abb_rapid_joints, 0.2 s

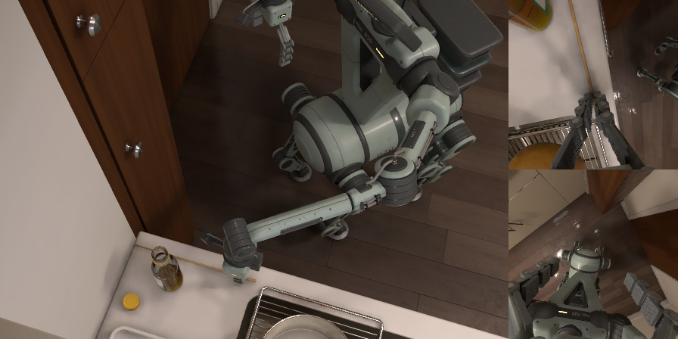R joints 154 18 -112 84 -31 100 -120, 407 -20 640, 0 0 -100, 0 -100 0, 116. L joints -62 146 53 51 -60 89 -36, 686 362 395, 0 0 -100, -71 -70 0, 5. Torso joints 221. Camera 856 737 1762, -21 -39 -90, -88 47 0
T_ROB_R: MoveAbsJ [154.3,17.5,-111.7,84.4,-30.7,100.0,-120.1], vmax, fine, tool0;
T_ROB_R: g_MoveTo 116.0;
T_ROB_L: MoveAbsJ [-62.4,145.7,53.2,51.1,-60.1,89.5,-36.2], vmax, fine, tool0;
T_ROB_L: g_MoveTo 5.2;
Set_torso [221.5];

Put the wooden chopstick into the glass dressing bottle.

T_ROB_L: MoveAbsJ [-61.7,145.7,53.1,51.1,-59.9,90.1,-36.3], vmax, fine, tool0;
T_ROB_L: g_MoveTo 0.2;
